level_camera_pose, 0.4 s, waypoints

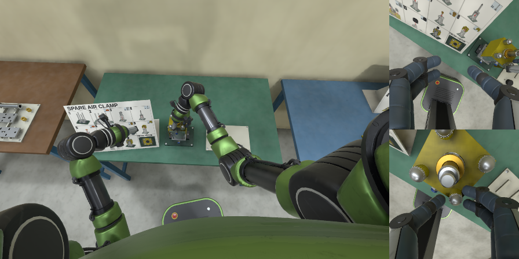R -62 808 423, 0 100 0, 77 1 63, 25, tips 0 -22 145, 12 20 147, -12 20 146. L -274 660 301, -6 92 40, 88 -14 46, 39, tips 0 29 146, 12 -27 146, -12 -28 146. Base. Camera 1001, 0 89 45, 100 0 0
R485702356500600500577501563025t500500500i500500500m500500500 L432665325494592540588486546039t500500500i500500500m500500500 B500500500

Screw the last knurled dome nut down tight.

R485704356499600500577501563025i500501500 L432665325494592540588486546040m500499500
